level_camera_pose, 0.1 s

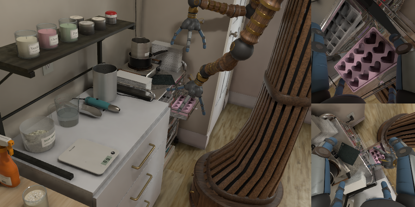R 268 600 1881, 0 100 0, -14 0 -99, 195, tips 0 -110 179, 109 0 179, 0 109 179, -109 0 179. L 269 940 1677, -35 93 15, 40 0 92, 195, tips 0 110 179, 143 0 160, 0 -110 179, -146 0 157. Camera 992, 4 50 87, 100 -8 0
R567650720500600500486500401195t500500500i500500500m500500500r500500500 L567735669465593515540500592195t500500500i500500500m500500500r500500500

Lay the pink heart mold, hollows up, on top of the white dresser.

L567735669465593515540500592187t500491500i503500497m500509500
